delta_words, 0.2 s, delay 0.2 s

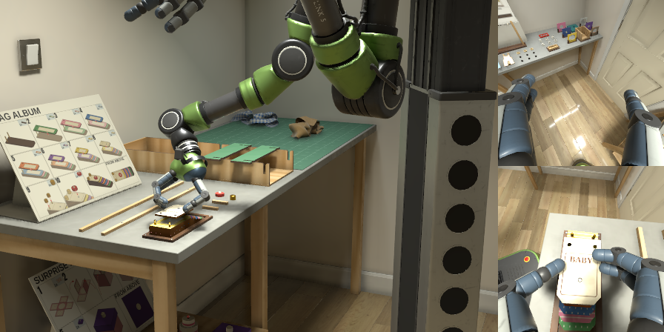R -183 492 1575, -28 74 -61, -95 -12 29, 40, tips 0 -30 130, 12 22 129, -12 31 131. L -141 24 1008, -73 57 -38, -47 -1 88, 126, tips 0 75 145, 12 -74 147, -12 -74 147. Base. Camera 547, 0 24 97, 100 0 0

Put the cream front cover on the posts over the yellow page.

R left 11 down 1 near 20 tipaway 1 tipright 1 close 15t500508497i500500500m500489496 L right 0 B500500500
